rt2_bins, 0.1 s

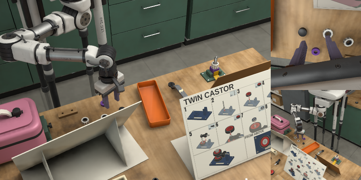R 644 -49 82, 0 1 -100, 28 -96 -1, 44. Base. Camera 1541 -425 1055, -64 34 -69, 50 86 -3

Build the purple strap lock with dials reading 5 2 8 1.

0 127 118 116 128 128 128 152 128 128 128
